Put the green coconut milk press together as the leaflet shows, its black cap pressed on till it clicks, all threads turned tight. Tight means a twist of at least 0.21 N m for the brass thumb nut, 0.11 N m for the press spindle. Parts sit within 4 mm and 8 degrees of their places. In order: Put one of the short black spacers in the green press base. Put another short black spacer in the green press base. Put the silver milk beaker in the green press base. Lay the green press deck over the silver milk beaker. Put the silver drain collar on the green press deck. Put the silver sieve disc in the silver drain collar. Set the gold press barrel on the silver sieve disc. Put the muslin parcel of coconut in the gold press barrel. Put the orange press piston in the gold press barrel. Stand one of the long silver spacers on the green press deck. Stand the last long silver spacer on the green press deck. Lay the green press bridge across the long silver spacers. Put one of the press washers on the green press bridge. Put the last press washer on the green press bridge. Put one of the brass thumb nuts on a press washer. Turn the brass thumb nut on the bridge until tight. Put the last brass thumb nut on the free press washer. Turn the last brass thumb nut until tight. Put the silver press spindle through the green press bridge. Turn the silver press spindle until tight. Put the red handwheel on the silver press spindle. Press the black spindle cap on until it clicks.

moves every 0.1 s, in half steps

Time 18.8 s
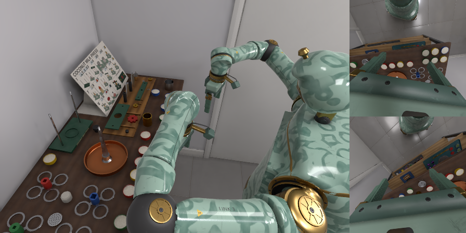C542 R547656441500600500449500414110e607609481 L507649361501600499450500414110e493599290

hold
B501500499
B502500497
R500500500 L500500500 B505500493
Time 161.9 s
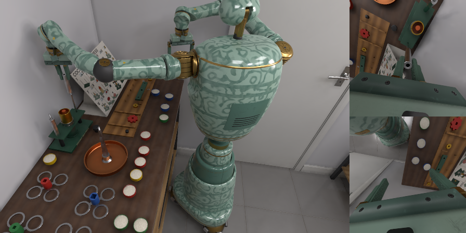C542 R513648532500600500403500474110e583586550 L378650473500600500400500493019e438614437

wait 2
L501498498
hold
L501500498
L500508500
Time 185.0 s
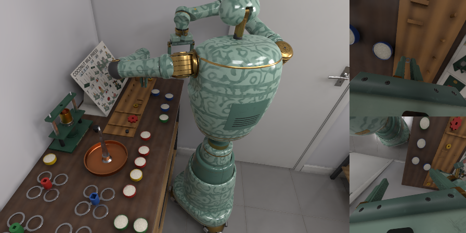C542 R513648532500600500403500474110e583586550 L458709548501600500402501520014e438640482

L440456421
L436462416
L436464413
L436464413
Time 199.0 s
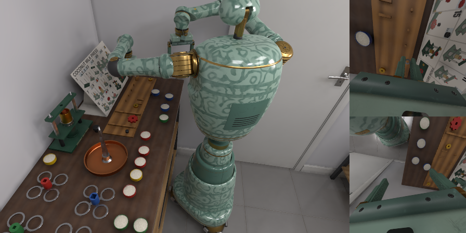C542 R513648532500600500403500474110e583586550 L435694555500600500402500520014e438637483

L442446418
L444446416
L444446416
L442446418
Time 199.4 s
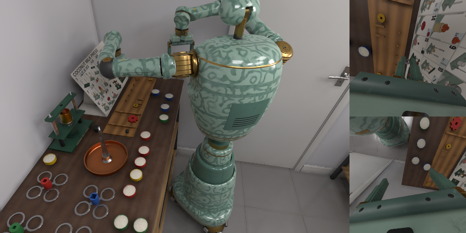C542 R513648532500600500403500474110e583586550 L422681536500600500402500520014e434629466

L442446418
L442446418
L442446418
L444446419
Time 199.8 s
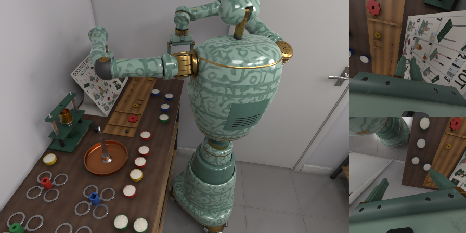C542 R513648532500600500403500474110e583586550 L409670518500600500402501520014e434621452

L444446419
L444446419
L444446419
L444450419
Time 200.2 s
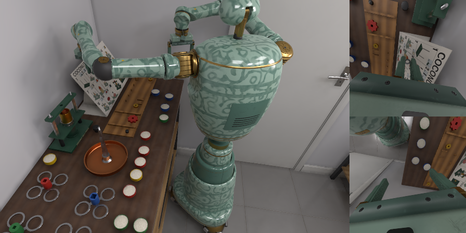C542 R513648532500600500403500474110e583586550 L397658501501600500402501520014e436616443

L444456419
L445476420
L446500423
L451528429e507500480
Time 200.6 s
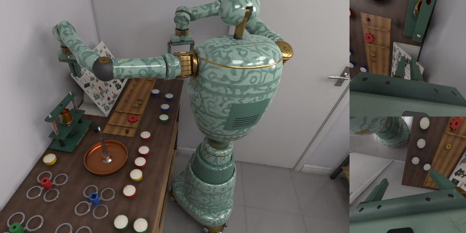C542 R513648532500600500403500474110e583586550 L385655484501600500402501520014e438613437

L458546437e505504484
L468544453e504504488
L480530470e498504496
L491514485
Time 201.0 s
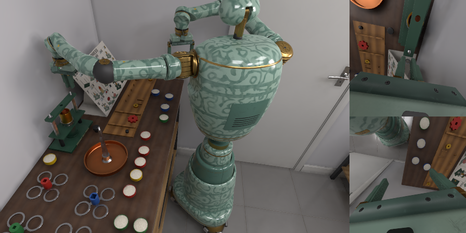C542 R513648532500600500403500474110e583586550 L380663476501600499402501520014e438614435

hold
L502500501
hold
hold
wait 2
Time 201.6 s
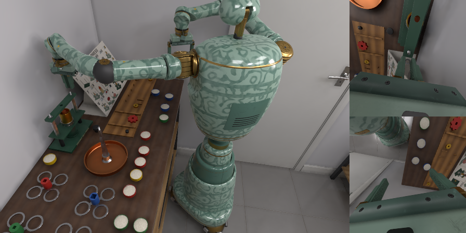C542 R513648532500600500403500474110e583586550 L379664475501600499402501520014e438615435

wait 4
L501500496
L500502490
L498504486
L497504485
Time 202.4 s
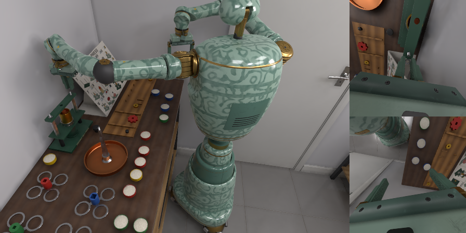C542 R513648532500600500403500474110e583586550 L379664474501600499402501520014e439614434

L497508488
L499512492
L501512496
L501512498
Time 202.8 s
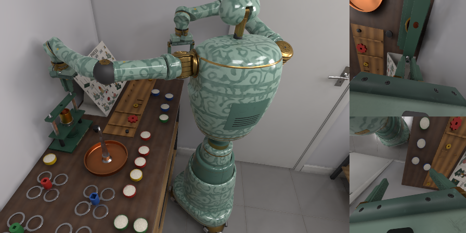C542 R513648532500600500403500474110e583586550 L378667472501600499402501520014e439614433

L501512498
L500510500
L502506501
L502504501
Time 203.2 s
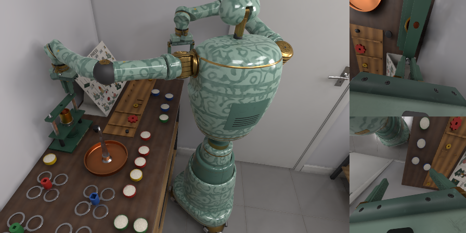C542 R513648532500600500403500474110e583586550 L378669472501600499402501520014e439614433

hold
hold
hold
L502506501
L502514501
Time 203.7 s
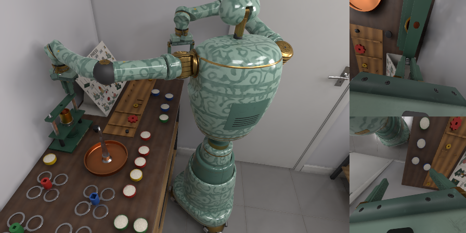C542 R513648532500600500403500474110e583586550 L378670472500600499402501520014e439614433

L502516501
L502510501
L503504500
hold
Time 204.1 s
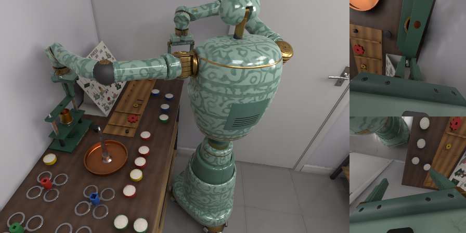C542 R513648532500600500403500474110e583586550 L378672472500600499402501520014e439615433

L502500501
hold
L502500501500500500513
hold
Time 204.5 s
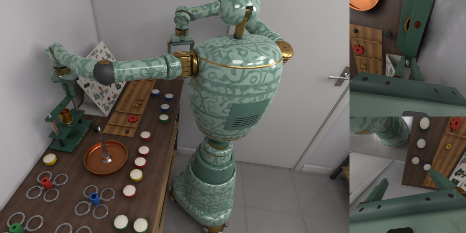C542 R513648532500600500403500474110e583586550 L379672472500600499402501520027e439615433

hold
hold
L500498500
L500486500
L503472500
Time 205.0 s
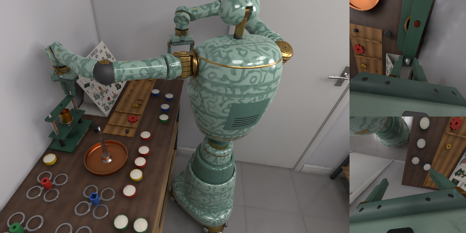C542 R513648532500600500403500474110e583586550 L378670472500600499402501520027e439615433

L512458504
L526452512500498500503
L547466524
L563488533500496500500
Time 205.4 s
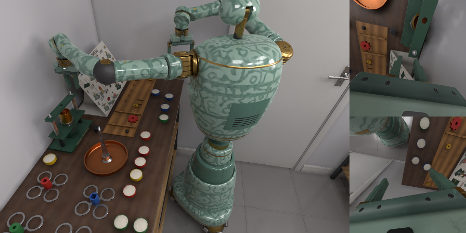C542 R513648532500600500403500474110e583586550 L384663475500600499402500519030e440612430

L575518540500494497500
L583542544500494497504
L584558545501494498500e507500488
L584564545501494498500e503506492
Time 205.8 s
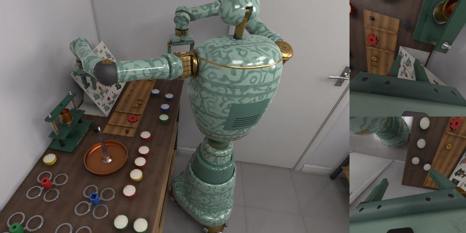C542 R513648532500600500403500474110e583586550 L402672485500600499401501514034e443610426

L583564544501494498500e498506503
L581564545501494498504e495506506
L583566544500494500500
L581564545500496500500
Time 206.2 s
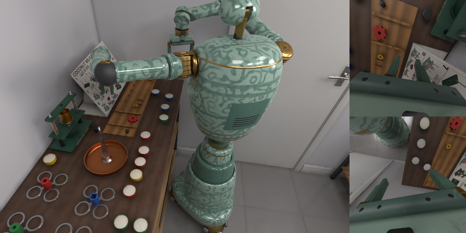C542 R513648532500600500403500474110e583586550 L418684493500600499401500510038e442612428

L583564544501496498500
L583562544501494498504
L581562542500494500500
L580562544500494500500
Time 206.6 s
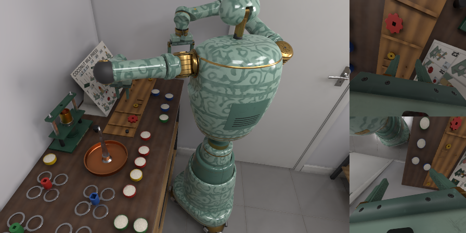C542 R513648532500600500403500474110e583586550 L437700504500600498400500506042e438616436

L574556542
L564548534501496498500
L547536524
L531522516500498500503
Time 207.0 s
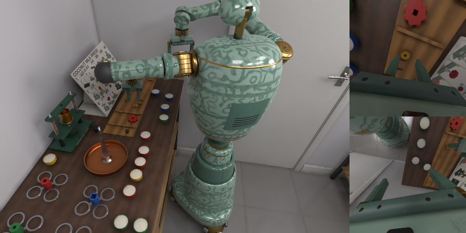C542 R513648532500600500403500474110e583586550 L449709510501600499400501503042e435623447

L517510508
hold
hold
hold
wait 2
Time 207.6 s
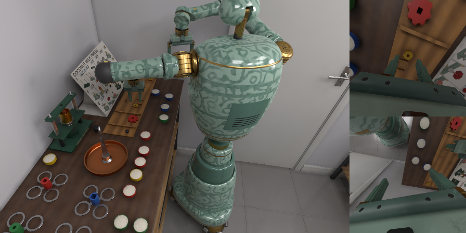C542 R513648532500600500403500474110e583586550 L450710511501600498400501503045e435624448

L498508499
L498518499
L498528499503500500500
L498536499
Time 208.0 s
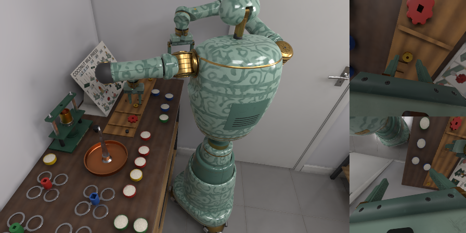C542 R513648532500600500403500474110e583586550 L450714511501600499400501503045e434625449

L498536499
L500528500
L501518498
L501508498
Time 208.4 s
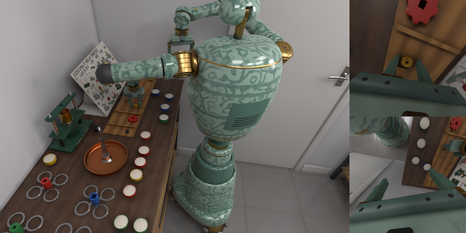C542 R513648532500600500403500474110e583586550 L450720511501600499400501502045e434627451

hold
L500500500
L502500501500498500460
L502498501500498500460
L500498500500500500465
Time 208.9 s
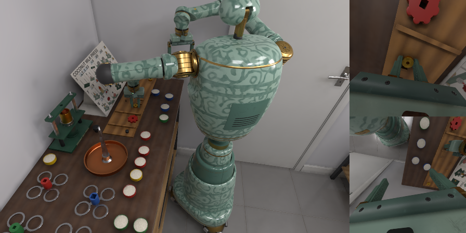C542 R513648532500600500403500474110e583586550 L450721511501600499400501502028e434627451

hold
hold
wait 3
L500490497
L495478494500498500500
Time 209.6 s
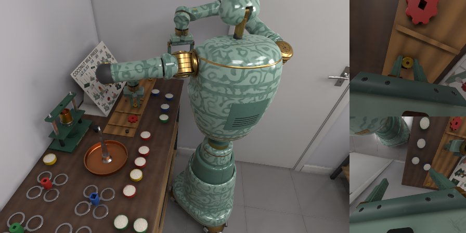C542 R513648532500600500403500474110e583586550 L449719510501600499400501502028e434627451

L485468483500496500500
L472460474500492500500
L461450462500488500500
L449444451500486500500
